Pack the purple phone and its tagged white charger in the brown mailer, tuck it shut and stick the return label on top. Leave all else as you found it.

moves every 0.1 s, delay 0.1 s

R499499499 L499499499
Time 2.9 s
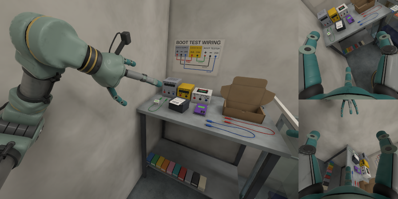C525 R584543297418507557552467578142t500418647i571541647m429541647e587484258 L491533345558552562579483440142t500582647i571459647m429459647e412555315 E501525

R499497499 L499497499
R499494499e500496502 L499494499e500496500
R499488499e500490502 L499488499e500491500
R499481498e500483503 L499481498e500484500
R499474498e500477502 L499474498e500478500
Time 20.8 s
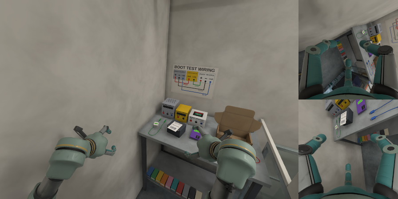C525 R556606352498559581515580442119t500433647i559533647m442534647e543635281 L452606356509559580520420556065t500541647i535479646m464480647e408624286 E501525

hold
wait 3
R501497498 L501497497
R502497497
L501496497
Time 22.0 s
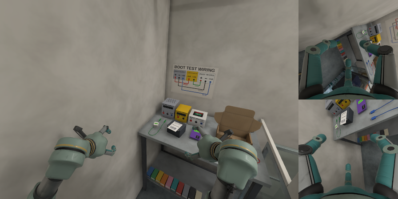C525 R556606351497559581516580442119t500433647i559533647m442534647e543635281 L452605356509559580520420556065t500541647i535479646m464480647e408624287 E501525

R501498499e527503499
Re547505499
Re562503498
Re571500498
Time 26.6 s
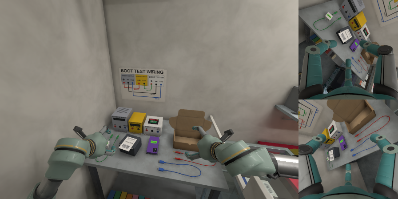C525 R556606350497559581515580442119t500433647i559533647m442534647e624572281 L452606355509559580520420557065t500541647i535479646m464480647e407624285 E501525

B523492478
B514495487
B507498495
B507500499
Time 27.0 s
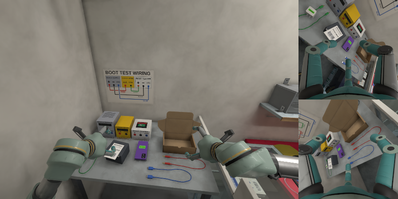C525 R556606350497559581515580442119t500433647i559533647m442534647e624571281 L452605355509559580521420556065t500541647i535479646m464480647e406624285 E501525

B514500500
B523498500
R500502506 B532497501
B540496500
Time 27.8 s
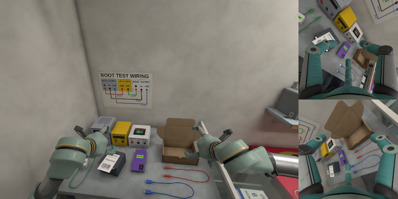C525 R556606352497559581515580442119t500433647i559533647m442534647e624572283 L452606356509559580520420557065t500541647i535479646m464480647e407624286 E501525

B554495500
B552496500
B549496500
B544496500
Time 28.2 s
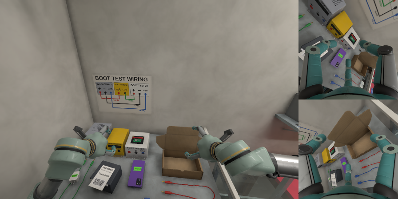C525 R556606351497559581515580442119t500433647i559533647m442534647e624572282 L452606356509559580520420556065t500541647i535479646m464480647e407624286 E501525

B538496500
B531498500
B522498500
B513499500
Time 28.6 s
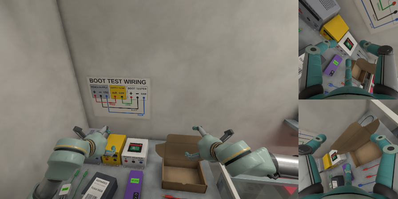C525 R556606350497559581515580442119t500433647i559533647m442534647e624572281 L452606355509559580520420557065t500541647i535479646m464480647e407624285 E501525

hold
hold
hold
hold
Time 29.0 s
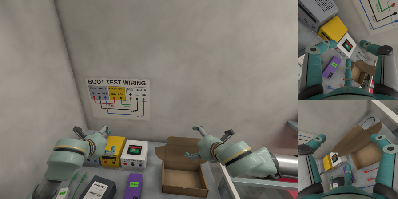C525 R556605350497559581515580442119t500433647i559533647m442534647e625572282 L452605355509559580520420556065t500541647i535479646m464480647e407624286 E501525

hold
hold
hold
hold
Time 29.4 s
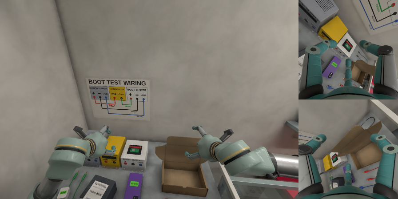C525 R556606351497559581515580442119t500433647i559533647m442534647e624572283 L452606356509559580520420556065t500541647i535479646m464480647e408624287 E501525

hold
hold
hold
hold
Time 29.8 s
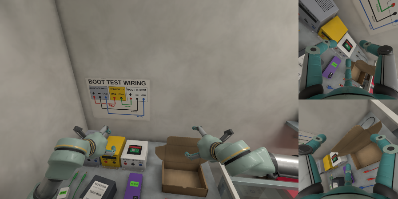C525 R556606351497559581516580442119t500433647i559533647m442534647e625572283 L452605356509559580520420556065t500541647i535479646m464480647e407624287 E501525

E500501
E495516
E487544
E476579
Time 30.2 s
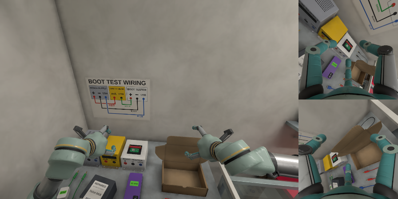C526 R556605351497559581516580442119t500433647i559533647m442534647e624572283 L452605356509559580520420556065t500541647i535479646m464480647e407624286 E501525

E468607
E464619
E467611
E476583
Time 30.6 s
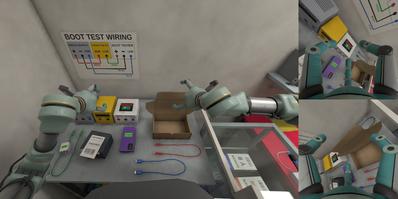C546 R542596359488559580522580444119t500433647i559533647m442534647e617563298 L438596352500559581514420558065t500541647i535479646m464480647e401615278 E495546

hold
hold
hold
hold
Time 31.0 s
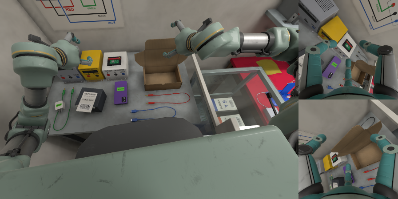C562 R531590366482559579526580446119t500433647i559533647m442534647e611556312 L428590351493559581509420559065t500541647i535479646m464480647e397609274 E490562

hold
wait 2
R492503496498496497500 L495502495500499500500
R484508493496492495500 L490507492499498499500
R474515490493487491500 L484513488499497499500
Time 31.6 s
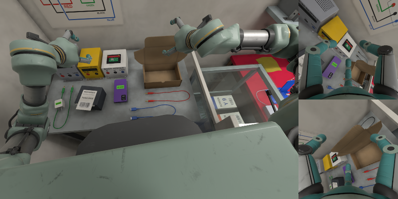C563 R530591366481560578528579446119t500433647i559533647m442534647e611556312 L427590350493559581509420559065t500541647i535479646m464480647e397609274 E490562

R467519488491483489500 L479517485499496498500
R462522486490481488500 L475521482498495498500e489512468
R460523486490480487500 L470524480498494498500
R460524485490480487500 L468527478498493498500
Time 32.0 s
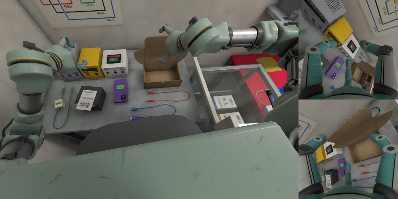C563 R520597362476569568545570445119t500433647i559533647m442534647e605556316 L421596346491560579505421561065t500541647i535479646m464480647e394611267 E490562

R460524485489480487500 L466528477498493497500t500501500i501500500
R461525485489480487500 L466529476498492497500e487509454
R460524486489479487500 L466529476497492497500e488508454
R460524486489479487500 L466530475497492497500e490507454
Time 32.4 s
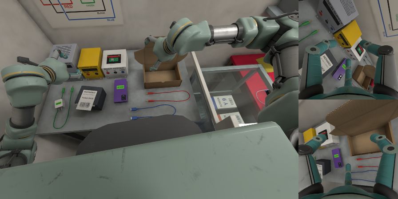C563 R508605358473579555565557450119t500433647i559533647m442534647e595556323 L411605340487562577498422563066t500541647i536480646m464480647e389614253 E490562

R460524486489479487500 L465530476497493498500e491505454
R460524486489480487500 L465530476497493498500
R460524486490480487500 L466530476498493498500
R460524486490480487500 L465529476498492497500
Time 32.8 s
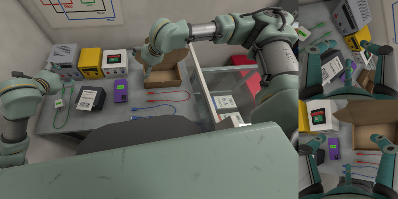C563 R496613354475589539582541460119t500433647i559533647m442534647e583556328 L400614333483565574491424565066t500541647i536480646m464480647e386616239 E490562

R460524485490480487500 L466529476498492497500m499499500e497500459
R461525485489480487500 L466529476498492497500e498499462
R461525486489480487500 L467529477497493498500e501500465
R461525486489479487500 L469528477497493498500
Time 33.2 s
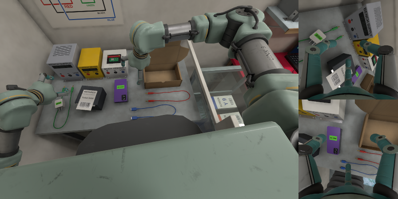C563 R484621350481595524593525474119t500433647i559533647m442534647e567557332 L390624326479568571483426565067t500541647i536480646m464479647e384615226 E490562

R460525486489479487500 L470525479498494498500
R460524486490480487500 L476521482498495498500
R462523486490481488500 L481516486499496499500
R469519488492484490500 L486511489499497499500
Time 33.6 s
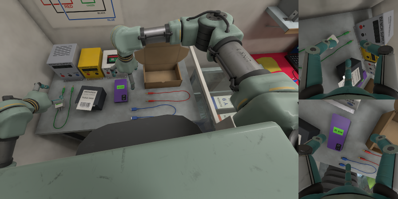C563 R472629346491599509599510493119t500433647i559533647m442534647e549560333 L381632321477570568478428566067t500541647i536480646m464479647e384615216 E490562

R477514491494488493500 L490508492499497500500
R484510493496491495500 L493506493
R489507495497493496500 L495504495500498500500e503503498
R493504496 L497502496e503503499
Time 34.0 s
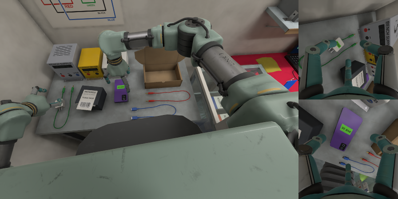C563 R465634343498600502600501506119t500433647i559533647m442534647e536563331 L378635318475571566476429566067t500541647i536480646m464479647e385614212 E490562

hold
L500499498500500500500
hold
hold
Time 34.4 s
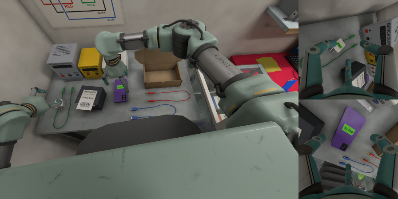C563 R463635343500600500600500509119t500433647i559533647m442534647e532564330 L377636318475571566475429566067t500541647i536480646m464479647e385614212 E490562

hold
R501511501 L501509502
R500524503 L500520506
R500538505 L499532509e514513506
R500543505 L498538512e516515508
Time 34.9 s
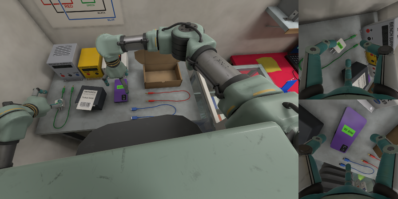C563 R463639343500600500600500509119t500433647i559533647m442534647e531565330 L376639319475571566475429566067t500541647i536480646m464479647e386615212 E490562

R501541504 L498538511e516514508
R501536502 L498534510e513512508
R501529500 L499527508e510509508
R501523499 L499520506e507507507
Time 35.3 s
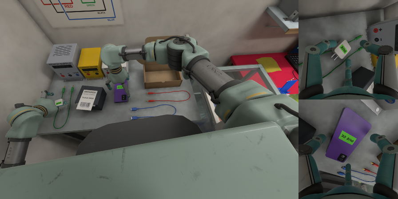C563 R463652345500600500600500509119t500433647i559533647m442534647e529574326 L375650322475571566475429566067t500541647i536480646m464479647e390619213 E490562

R501515499 L500512503e504504506
L500506501e502502504
Le501501503
Rt500504500i496499500m503498500 Lt500496500i497502500m504502500
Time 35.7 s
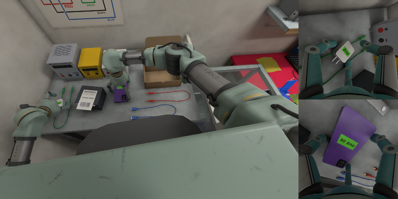C563 R463657345500600500600500509119t500433647i559533647m442534647e528578325 L375655324475571566475429566067t500541647i536480646m464479647e392621214 E490562

Rt500505500i496498500m504498500 Lt500495500i496502500m505503500
Ri496498500m504498500 Lt500495500i496502500
Ri496498500m504498500 Lt500495500i496502500m505503500
Rt500502500i496498500m504498500 Lt500495500i496502500m505503500
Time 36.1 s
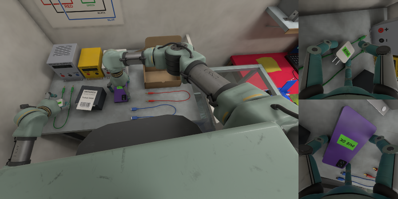C563 R462657345500600500600500509110t500437647i555532647m446532647e528579325 L375655324475571566475429566058t500536647i532481646m468482647e392621214 E490562

R502498499t500502500i496497500m504498500 Lt500495500i496502500m505503500
Rt500503500i496497500m504497500 Lt500495500i496502500m505503500
Rt500503500i496497500m504497500 Lt500495500i496502500m505503500
Rt500503500i495497500m504497500 Lt500495500i496502500m505503499
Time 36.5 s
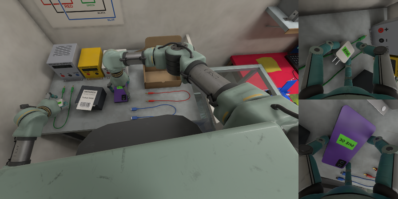C563 R463657345500600500600500509102t500440647i550529647m450529647e528579325 L375655324475571566475429566046t500530647i528484646m473485647e392621214 E490562

Rt500503500i499500500m504497500 Lt500495500i501500500m501500499
Rt500499500m504497500 Lt500495500i500499500
Ri501500500m504497500 Lt500495500i500499500
Rt500502500i499498500m501499500 Lt500495500
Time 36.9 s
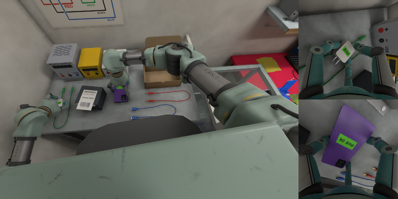C563 R463657345500600500600500509098t500440647i549529646m453528647e528579325 L375655324475571566475429566041t500524647i529484647m474485647e392621214 E490562

Rt500510500i491494500m507496500 Lt500495500
Rt500516500i483490499m514491499 Lt500495500
Rt500518499i481488497m518488497 Lt500495500
Rt500518499i486488498m514488498 Lt500495500
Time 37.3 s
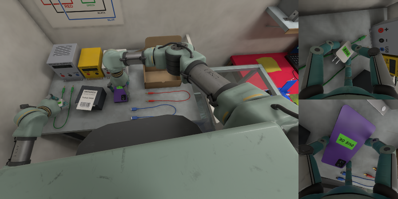C563 R463657345500600500600500509088t500442647i541527647m459527647e528578325 L375655324475571566475429566037t500517647i529484647m474485647e392621214 E490562

Rt500523498i489487498m512486497 Lt500495500
Rt500521498i492487498m509485497 Lt500495500
Ri493486498 Lt500495500
Ri493485498m508484497 Lt500495500
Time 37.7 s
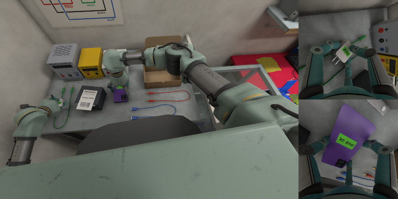C563 R463657345500600500600500509083t500442646i537526646m463526646e528579325 L375655324475571566475429566033t500511647i529484647m474485647e392621214 E490562

Lt500495500
Ri494485498m507483498 Lt500498499i496502499m503502499
Lt500495496i490506497m509505497
Ri495485498m506484498 Li491505497m508504497
Lt500495497i490505497m509505497
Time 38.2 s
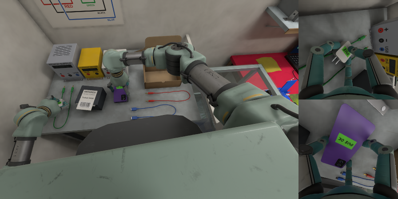C563 R463657345500600500600500509084t500441646i538525646m462525646e528579325 L375655324475571566475429566028t500507645i527485647m475486646e392621214 E490562

Ri496485499m505483498 Li489505497m510504497
Lt500495498i488505496m512505496
Ri497485498m504484498 Lt500494498i487506496m513505496
Lt500493497i486506495m514505495
Li485507494m515506494
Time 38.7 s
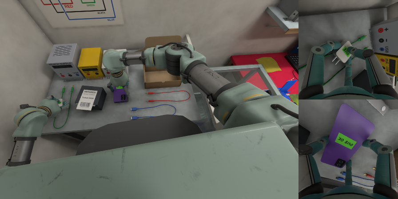C563 R463657345500600500600500509084t500440646i538524646m462524646e528578325 L375655324475571566475429566026t500505645i527486646m476487646e392621214 E490562

Lt500492496i484507494m516507494
Li482508493m517507493
Lt500491495i481508492m518507492
L501500500i480509492m519508492
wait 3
R501486497 L501493500
R501473496 L501486500i480508492m520507492
R502457494 L501479500
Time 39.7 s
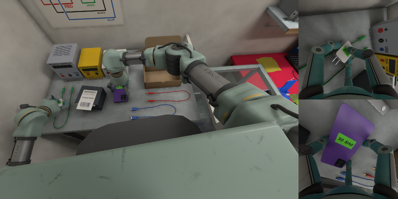C563 R463657345500600500600500509084t500440646i538524646m462524646e528578325 L375655324475570566475429566025t500505645i526486646m476487646e392621215 E490562

R504448494500502500500 L501474499
R510447495500507500500 L502471499t500494497i479507491m521507491e490493506
R517450497500514500500 L502470499e490493507
R525461501500520500500 L501469499e490493508
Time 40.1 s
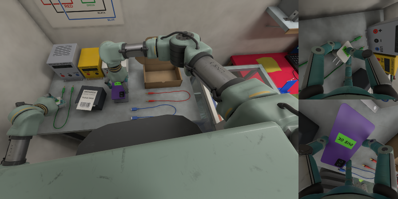C563 R463644343500600500600500507084t500440646i538524646m462524646e531570328 L375649324475571566475429566024t500503644i526486646m476487646e390619215 E490562

R530473504499525500500 L501469499e489492508
R536483508499529500500 L501470499e488491508
R540489510500533501500 L501471499e488490508
R544492512500537501500 L501474499t500495498i478507491m521506491e489491508
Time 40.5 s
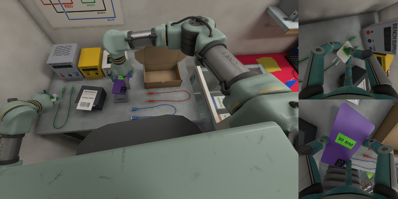C563 R471634344500600500599500485084t500440646i538524646m462524646e539562332 L375640324475571566475429566024t500503644i526485646m476487646e387617217 E490562

R547493513500539501500 L501478499e491492508
R550495514500541500500 L501483499t500496498i479506491e493494507
R551496516500541500500 L501486499m521505491e494495506
R553498518500541500500 L501490499e496497505
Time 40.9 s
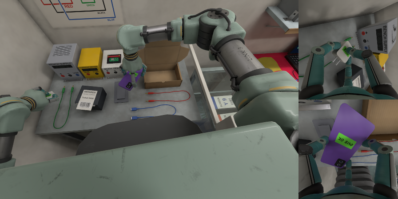C563 R484632348499600500585501448084t500440646i538524646m462524646e552558333 L375634324475571566475429566024t500503644i526485646m476487646e384614218 E490562

R554500519500541500500 Le498499504
R556501521500541500500 Lt500497498
R556502522500541500500
R556503523501540500500
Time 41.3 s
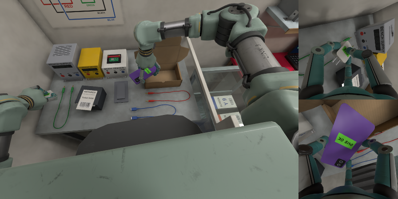C563 R500632354500600501556501417084t500440646i538524646m462524646e565555333 L375632324475571566475429566024t500503644i526485646m476486646e383613219 E490562

R553504522501538500500 Lt500497499i478506491m522505491
R544503518501531500500i498485498m505484497 Lt500498499
R533502513500523500500
R520500507
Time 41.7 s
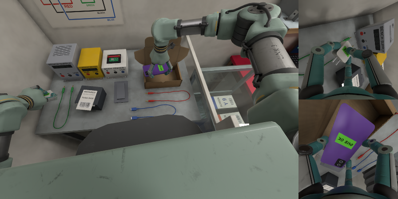C563 R515634360500600501519501402084t500440646i538524646m462524646e576554330 L375631324475571566475429566024t500503644i526485646m476486646e382613218 E490562

hold
R504498500501502500500 Lt500498499
R502498499501501500500
R501498499 Lt500499500
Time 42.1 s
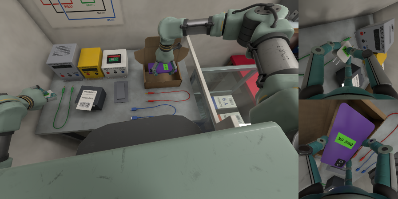C563 R520634362500600501507501400084t500440646i538523646m462524646e580554330 L374631324475571566475429566024t500503644i526485646m476486646e382613218 E490562

hold
R501500499
R501509500e495506501
R501519500e495513500
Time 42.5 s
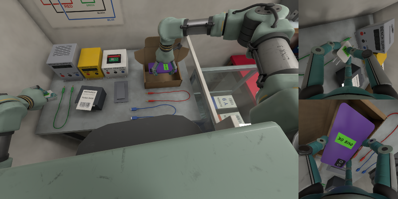C563 R520634363500600502507502400084t500440646i538523646m462524646e580554330 L375631324475571566475429566025t500504645i526485646m476486646e382613219 E490562

R502529500e493519500 Li477505491
R502534500e493524499
R502535500e492524499
R502535500
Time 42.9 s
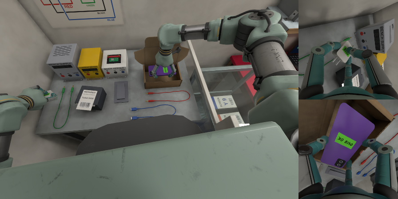C563 R520642363500600501507501400084t500440646i538523646m462524646e578558330 L375632324475571566475429566025t500504645i526485646m476486646e382613219 E490562

R501533499
R501531499
R501525498
R501520499t500517500i496494499m506493499
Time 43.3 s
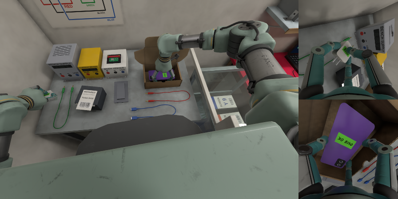C563 R521653363500600501507501400084t500440646i538523646m462524646e576565329 L375632324475571566475429566025t500504645i526485646m476486646e382613218 E490562

R501512499t500506501i499496500m501496500
Rt500499500i501500500m499500500
Rt500498500i502500500m497500500
Rt500497500i503501500m496501500
